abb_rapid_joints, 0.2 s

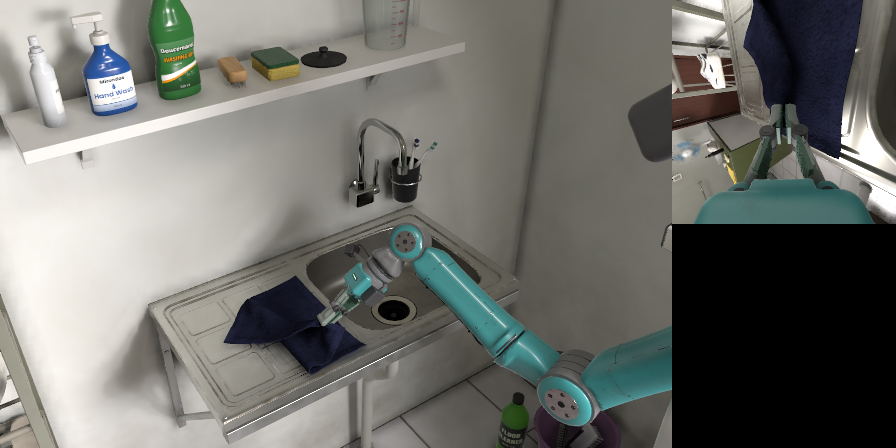R joints -14 33 85 38 -87 29, 982 323 891, 24 69 -68, 0 -70 -71, 3. Camera 87 851 1790, 71 -44 -54, -54 -84 -2
MoveAbsJ [-14.5,32.6,84.7,37.7,-86.9,28.9], vmax, fine, tool0;
g_MoveTo 3.4;

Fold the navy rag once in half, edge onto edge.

MoveAbsJ [-12.5,30.8,83.7,41.3,-84.7,26.3], vmax, fine, tool0;
g_MoveTo 0.0;
